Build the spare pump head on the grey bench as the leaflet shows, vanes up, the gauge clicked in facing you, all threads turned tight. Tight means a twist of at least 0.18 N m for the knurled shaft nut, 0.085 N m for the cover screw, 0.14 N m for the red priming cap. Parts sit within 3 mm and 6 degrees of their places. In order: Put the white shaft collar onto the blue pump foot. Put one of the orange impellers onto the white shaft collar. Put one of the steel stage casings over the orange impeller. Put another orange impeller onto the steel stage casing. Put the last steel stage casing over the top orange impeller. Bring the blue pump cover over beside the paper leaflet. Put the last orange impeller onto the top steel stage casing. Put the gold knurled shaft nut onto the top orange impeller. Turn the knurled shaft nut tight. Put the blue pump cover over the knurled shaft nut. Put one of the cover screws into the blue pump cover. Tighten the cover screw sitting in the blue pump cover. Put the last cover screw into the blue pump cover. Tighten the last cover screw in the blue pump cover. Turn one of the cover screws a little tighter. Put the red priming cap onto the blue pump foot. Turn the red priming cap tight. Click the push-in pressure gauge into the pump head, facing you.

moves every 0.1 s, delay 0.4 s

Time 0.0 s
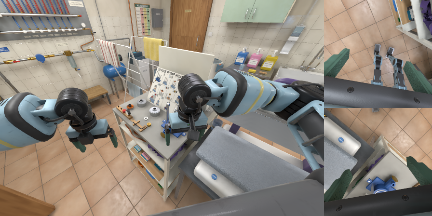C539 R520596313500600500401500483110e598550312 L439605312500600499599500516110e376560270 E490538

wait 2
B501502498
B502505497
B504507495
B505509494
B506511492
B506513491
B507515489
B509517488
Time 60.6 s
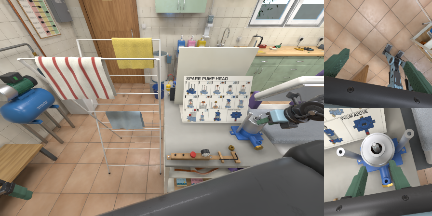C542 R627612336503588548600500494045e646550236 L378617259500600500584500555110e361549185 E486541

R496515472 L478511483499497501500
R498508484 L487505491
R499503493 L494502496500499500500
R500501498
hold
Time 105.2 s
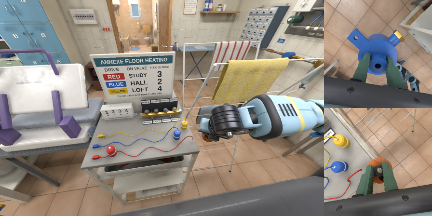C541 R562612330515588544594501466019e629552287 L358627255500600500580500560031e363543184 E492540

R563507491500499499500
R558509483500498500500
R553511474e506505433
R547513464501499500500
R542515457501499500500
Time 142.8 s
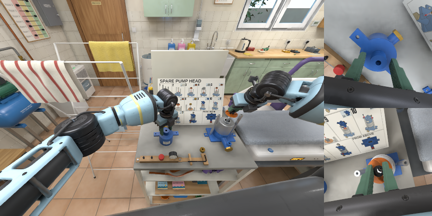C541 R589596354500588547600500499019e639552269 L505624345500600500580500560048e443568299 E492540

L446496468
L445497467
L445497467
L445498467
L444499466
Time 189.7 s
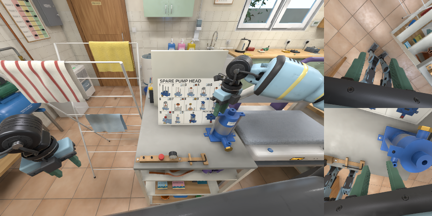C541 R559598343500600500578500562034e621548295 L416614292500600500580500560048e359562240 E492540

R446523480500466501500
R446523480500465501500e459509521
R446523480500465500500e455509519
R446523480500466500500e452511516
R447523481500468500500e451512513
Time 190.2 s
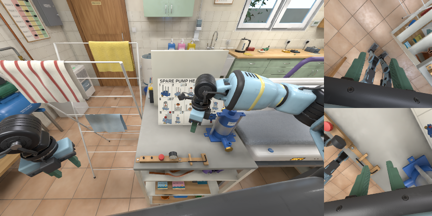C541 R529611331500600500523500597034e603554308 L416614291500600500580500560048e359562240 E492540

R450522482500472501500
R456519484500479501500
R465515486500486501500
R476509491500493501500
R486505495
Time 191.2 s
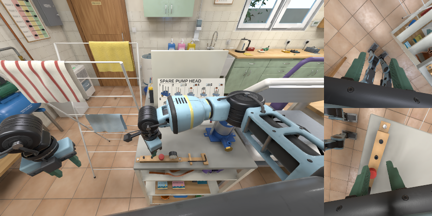C541 R488629316500600499450500587034e565563318 L416614292500600500580500560048e359562240 E492540

R500520497
R500523498
R500520499
R501514499
R500506500
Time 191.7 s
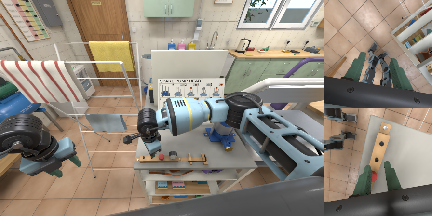C541 R488633316500600500450500587026e565566317 L416614292500600500580500560048e359562240 E492540

hold
hold
R500500500500499499474
hold
R500500500500500500500
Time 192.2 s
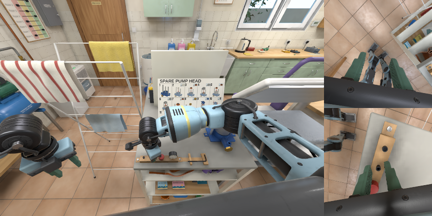C541 R488640315500600500450500587026e564570317 L416614292500600500580500560048e359562240 E492540

hold
hold
hold
R500495500
R502489501500499500500
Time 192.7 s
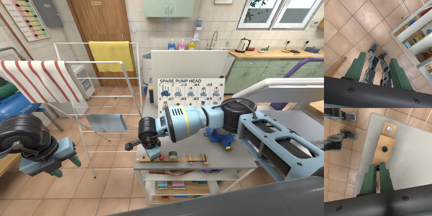C541 R488640315500600500450500586008e564569317 L416614292500600500580500560048e359562240 E492540

R508482504500496500500
R516476507500491500500
R528473512500485500500
R539473517500479500500
R546474520499475500500
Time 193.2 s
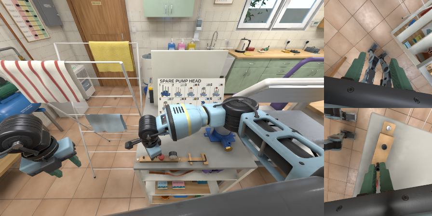C541 R490634316500600501446500584008e566567317 L416614292500600500580500560048e359562240 E492540

R549474522499473499500
R550474522500472499500
R549474522500472500500
R549474522500472500500e540483483
R550474523500472499500
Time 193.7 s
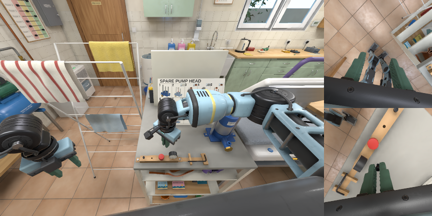C541 R510621325500600500418500558008e587557315 L416614292500600500580500560048e359562240 E492540

R550475522500472499500
R550474522500472500500
R549475522500472500500
R550475523500472499500
R549479522500476499500
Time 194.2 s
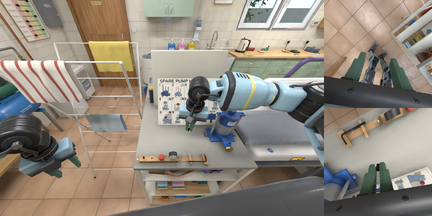C541 R538607337500600500400500508008e609549305 L416614292500600500580500560048e359562240 E492540

R547484521500481499500e515494486
R540492518500487499500e511496489
R530500514500493500500
R519505509500497500500
R509505505
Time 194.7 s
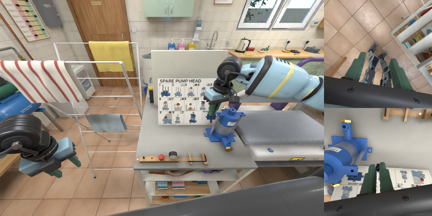C541 R567594350500600500408500461008e621546295 L416614292500600500580500560048e359562240 E492540

R503503502
hold
hold
hold
R500502499
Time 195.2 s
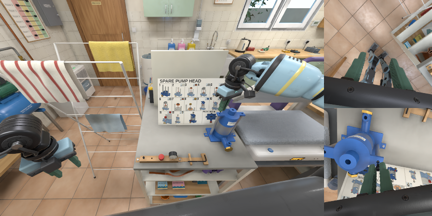C541 R574596354500600500410500457008e623547293 L416614292500600500580500560048e359562240 E492540

R500505499
R500508499
R500510499
R500509499
R499506500
hold
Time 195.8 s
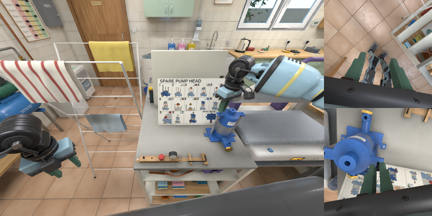C541 R574598353500600500410500457008e623547293 L416614292500600500580500560048e359562240 E492540

hold
R499501500500524500500
R499501500500548500500
R500501500500557500500e500498500
R500501500500558500500
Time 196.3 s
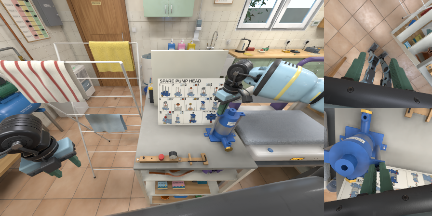C541 R574600353500600500408500461008e623548293 L416614292500600500580500560048e359562240 E492540

R500501500500558500500
R500501500500558500500
R500501500500558500500e500497499
R500501499500558500500
R500501499500558500500
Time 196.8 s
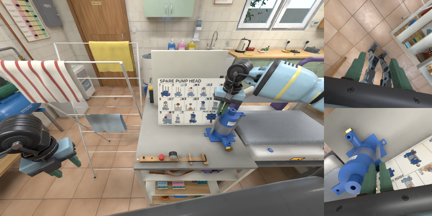C541 R574600353500600500416500554008e624548293 L416614292500600500580500560048e359562240 E492540

R500501499500558501500
R500501499500558501500
R500501499499558500500e500497500
R500501499499558500500
R500501499499558500500
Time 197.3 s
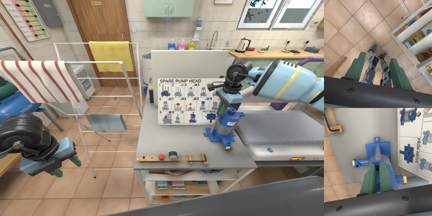C541 R574601354500600501510499600008e624548293 L416614292500600500580500560048e359562240 E492540

R500501498500558500500
R500501498500558500500
R500501498499558500500e500497500
R500501498499557500500
R500501498499558501500
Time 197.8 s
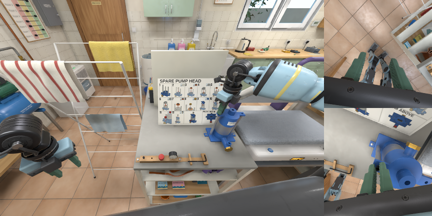C541 R574601354500600501593500536008e623547292 L416614292500600500580500560048e359562240 E492540

R499501498499558501500
R499501498499558500500e499498500
R499501498499558500500
R499501498499558500500
R499501499499558500500
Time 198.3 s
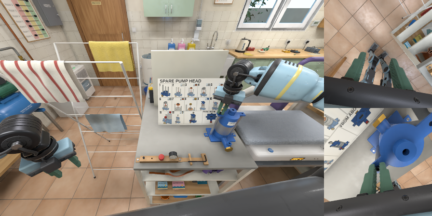C541 R575600353500600500567500426008e624547292 L416614292500600500580500560048e359562240 E492540

R499501499499557501500e500497500
R499501499500549501510
R499501499500509500500
R499501499499465500500
R500499500500445500500
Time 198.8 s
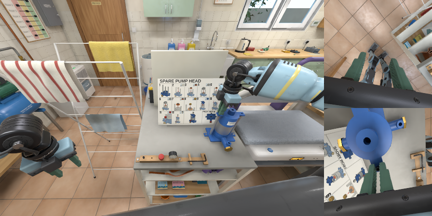C541 R575601354500600500475500403008e623546293 L416614292500600500580500560048e359562241 E492540

R500500500500442500500
R500500500500441500500e500499500
R500500501500441500500
R500499501500442500500
R500500500500443500500
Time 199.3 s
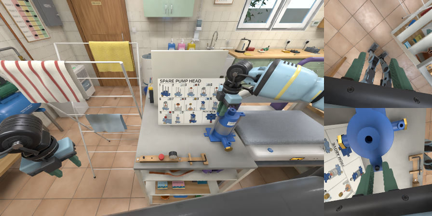C541 R574601353500600500525500403018e623547293 L416614292500600500580500560048e359562240 E492540

R500500500501443500500
R501500500500442500500e501499499
R500500500500442500500
R499500500500441500500
R500500500500442500500
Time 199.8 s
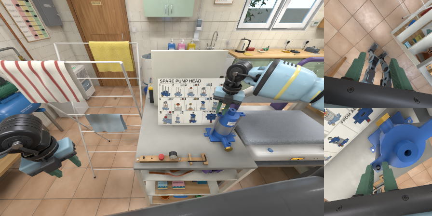C541 R574601353500600500598500479018e623548293 L416614292500600500580500560048e359562240 E492540

R500500500500443500500e500499500
R500500500500443500500
R500500500500442500500
R500500500500442500500
R500500500500443500500e500499500
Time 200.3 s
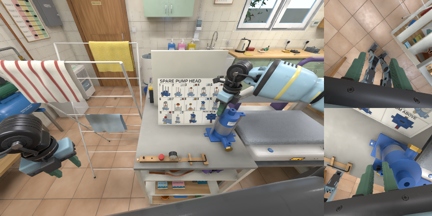C541 R574601353500600500555500584018e623547293 L416614292500600500580500560048e359562240 E492540

R500500500500444500500
R500500500500444500500
R500500500500443500500
R500500500500442500500
R500500500500443500500e499498500
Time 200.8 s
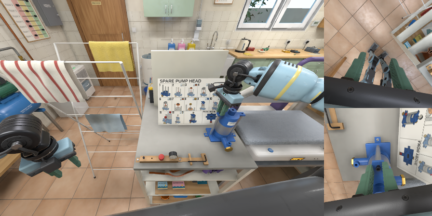C541 R574600353500600500462500592018e624548292 L416614292500600500580500560048e359562240 E492540

R500500500500444500500
R500499500500443500500
R500502500500442499500
R500500501500454500500
R500500500500478500500
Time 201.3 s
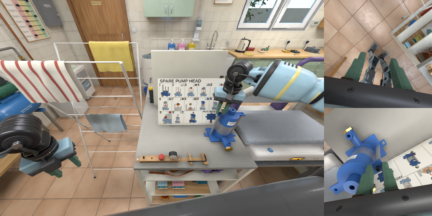C541 R574601354499600500400499499018e623548293 L416614292500600500580500560048e359562241 E492540

hold
hold
hold
R500500500500525500482e500496500
R500500500500549500500
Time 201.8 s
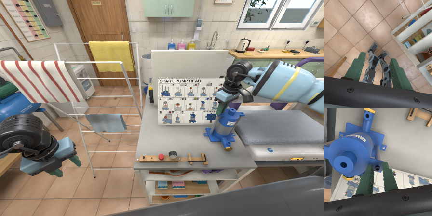C541 R574601354500600500414500449018e623549293 L416614292500600500580500560048e359562241 E492540

R500499500500556500500
R499499500500557500500
R499499500500558500500
R499499500500558501500e500497500
R499499500500558501500
R499499500500559500500
